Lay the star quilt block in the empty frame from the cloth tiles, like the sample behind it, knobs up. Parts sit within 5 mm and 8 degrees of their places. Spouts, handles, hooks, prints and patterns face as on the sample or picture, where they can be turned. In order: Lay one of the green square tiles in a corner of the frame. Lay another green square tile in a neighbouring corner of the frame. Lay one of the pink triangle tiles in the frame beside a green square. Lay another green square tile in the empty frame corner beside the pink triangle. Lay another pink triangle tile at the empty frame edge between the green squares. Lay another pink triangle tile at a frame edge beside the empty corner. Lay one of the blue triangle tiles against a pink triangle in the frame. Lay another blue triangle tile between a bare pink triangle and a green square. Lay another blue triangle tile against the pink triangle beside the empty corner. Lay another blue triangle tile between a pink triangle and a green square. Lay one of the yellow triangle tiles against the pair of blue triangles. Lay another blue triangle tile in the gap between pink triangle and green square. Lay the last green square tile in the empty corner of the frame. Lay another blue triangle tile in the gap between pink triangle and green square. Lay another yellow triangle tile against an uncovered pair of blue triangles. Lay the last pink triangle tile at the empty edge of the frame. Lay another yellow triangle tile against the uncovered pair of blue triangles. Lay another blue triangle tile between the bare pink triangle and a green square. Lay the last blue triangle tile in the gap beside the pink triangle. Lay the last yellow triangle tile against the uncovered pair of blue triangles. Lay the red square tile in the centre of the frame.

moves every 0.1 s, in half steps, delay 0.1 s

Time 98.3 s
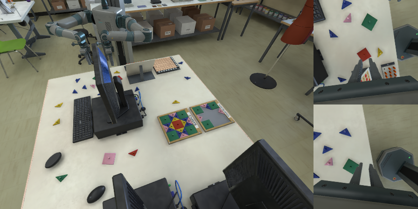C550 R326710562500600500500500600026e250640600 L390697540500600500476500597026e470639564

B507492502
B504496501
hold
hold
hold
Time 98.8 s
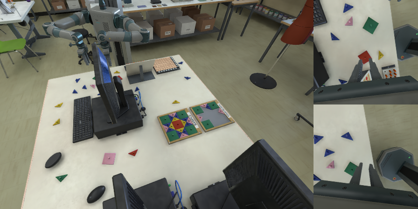C550 R323709560499600500499500600026e248640599 L387697538500600500475500597026e468639563

hold
hold
hold
hold
hold
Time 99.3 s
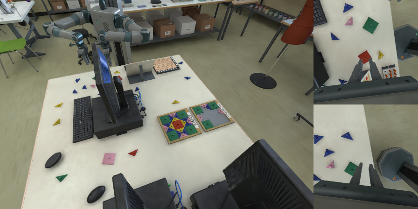C550 R323709560499600500499500600026e248640599 L388697538500600500475500597026e468639563

R474500477500504500500 L488500470500498500500
R452506452500506500500 L475504437500494500500
R428516430500510500500 L464514407500492500500
R422528424500510500500 L458524396498492499500
R422540424500510500500 L459534395498492499500
R426550425498510499500 L460542397498492499500e424518465
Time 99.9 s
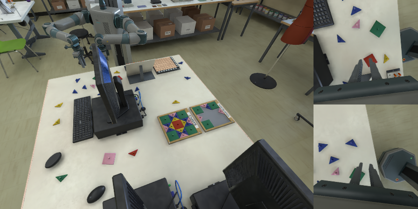C550 R312713549500600500505500600026e245643600 L382700523500600501471499596026e457641557

R427558428498510499500 L463552400498492499500e425522467
R430564431498510499500 L464562403498492499500e421526470
R436566437498510499500 L465568406e420532474
R445560447497510501500 L466574408496494500500e417538475
R463540467 L465574412496492500500e412540478
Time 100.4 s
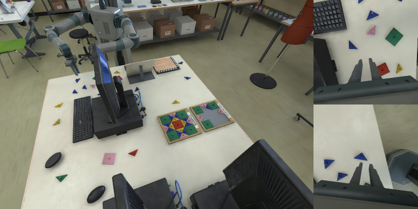C550 R298726534501600501512499599026e245651600 L374712502500600502466498594026e441646551

R482518485 L467578417496492500500e409544481
R494506498 L471576425498492499500e405544486
R497500501500500500500 L475568435498492499500e410538490
R499498502 L484544458
L491522479
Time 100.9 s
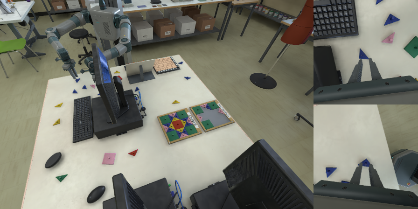C550 R295730530500600500514500599026e246652600 L368728486500600502461498592026e424654548

hold
L500498500
hold
hold
hold
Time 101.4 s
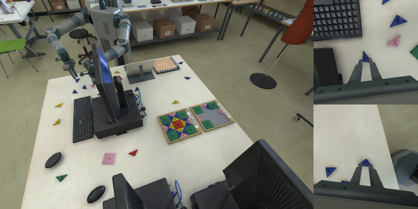C550 R295730530500600500514500599026e246652600 L368730484500600500460500592026e423654548

hold
hold
R501498503
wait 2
R499514504 L499514504
R499530504 L498530506498500499500
R499538504 L498538506
R499532502 L499532504
L499518502
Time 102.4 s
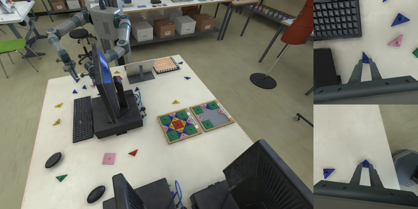C550 R295734530500600500514500599026e246655600 L367734484500600500460500592026e423657548

R500508504
hold
L499498504
hold
R499498502500500500481 L499498504499500502481
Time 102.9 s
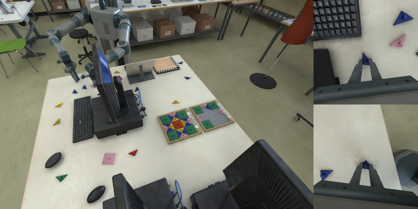C550 R295736531500600500514500599026e246656600 L367736484500600500460500592026e423658548

hold
hold
L501498503500500500500
hold
hold
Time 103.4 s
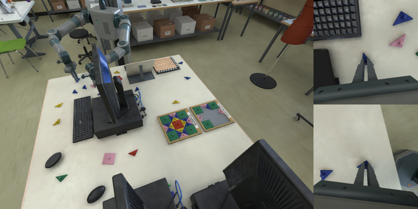C550 R295736530500600500514500599011e247656600 L367736484500600500460500592010e423658548

L499498502500500500504
R499494502 L499492502
R499472502 L499472502
R499446504498502499500 L500446504
R500420511498506499500 L503412514
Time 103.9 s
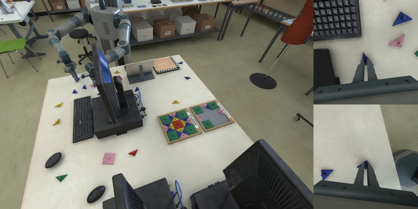C550 R295733530500600500514500599011e246654600 L367733484500600500460500592010e424656548

R503406520500510500500 L508390524500498500500e524442498
R504404534500512500500 L514382542
R507410550502512501500 L520386559
R510424570502512501500 L531400578503498499500
R513440584500514500500 L536412593
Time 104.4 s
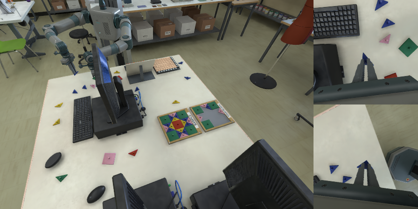C550 R296714538500600499522501598011e240644603 L371711492500600499459501591010e435644550

R514462593501514498500 L540430605503496499500
R514476589501512498500 L541444612
R509490566503508499500 L543456619e586480532
Re491492507 L546468622502498501500
R501498513 L547476625
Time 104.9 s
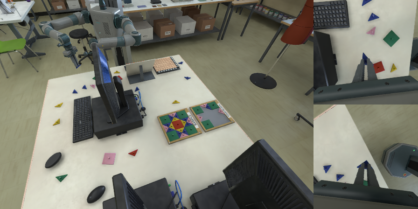C550 R298709553500600500529500596011e233641608 L379699515500600498457501590010e454639556

L545484624503496499500
L542490614
L535494599
L524498567
L512498537502498501500
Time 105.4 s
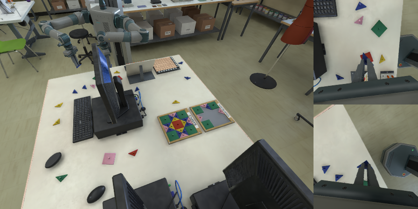C550 R299709553500600500529500596011e233640608 L388697537500600499456501590010e468638563

hold
L499498504
hold
hold
B499501500
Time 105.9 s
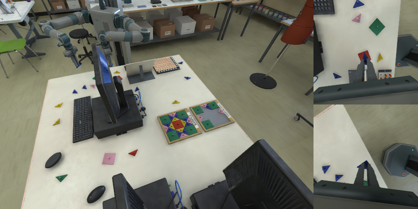C550 R299709553500600500529500596011e233640608 L388697538500600499455500589010e469639564

B497503499
B494507498
B490510497
B486514496
B483517495
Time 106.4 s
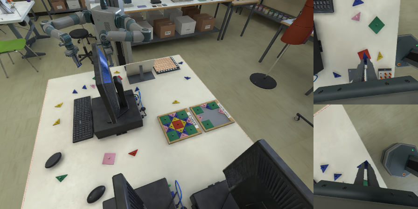C550 R302709556500600500530500595011e238640611 L392697540500600499456500590010e473639565

B480521494
B477524493
B474527492
B471530492
B469533491
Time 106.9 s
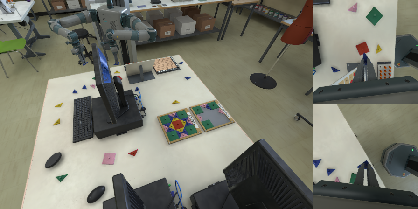C550 R316709565500600500533500595011e252640622 L405697547500600499458500591010e487639570

B466536490
B463539489
B461541488
B459543487
B457545487
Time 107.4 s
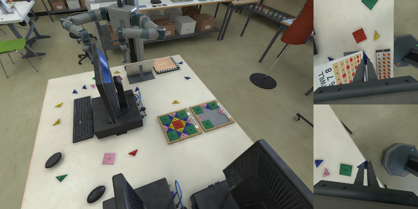C550 R337709579500600500537500593011e276640639 L425697557500600499462501593010e508639577

B455548487
B453550486
B451551485
B450552485
B450553485
